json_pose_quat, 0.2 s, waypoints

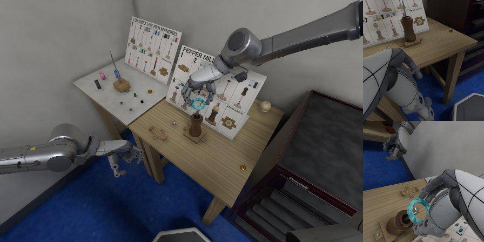R 570 -119 210, 0 0 -100, 17 99 0, 51, tips 13 16 134, 26 83 136, 7 84 135, -11 44 66. L 400 145 63, -39 -28 -88, -59 81 0, 27, tips 15 -21 122, 17 -81 123, 7 -47 80, -11 -43 71. Base. Camera 132 -8 625, 64 -7 -76, -11 -99 0
{"right": {"position": [0.570, -0.119, 0.210], "rotation": [0.001, 0.086, 0.996, 0.000], "gripper": 0.051, "thumb": [0.013, 0.016, 0.134], "index": [0.026, 0.083, 0.136], "middle": [0.007, 0.084, 0.135], "ring": [-0.011, 0.044, 0.066]}, "left": {"position": [0.400, 0.145, 0.063], "rotation": [0.237, 0.298, -0.922, 0.077], "gripper": 0.027, "thumb": [0.015, -0.021, 0.122], "index": [0.017, -0.081, 0.123], "middle": [0.007, -0.047, 0.080], "ring": [-0.011, -0.043, 0.071]}, "base": [0.000, 0.000, 0.000]}

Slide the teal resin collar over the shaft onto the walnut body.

{"right": {"position": [0.570, -0.119, 0.160], "rotation": [0.001, 0.085, 0.996, 0.001], "gripper": 0.036, "thumb": [0.013, 0.022, 0.134], "index": [0.025, 0.079, 0.135]}, "left": {"position": [0.400, 0.144, 0.063], "thumb": [0.015, -0.020, 0.122], "index": [0.016, -0.082, 0.123]}, "base": [0.000, -0.001, 0.001]}
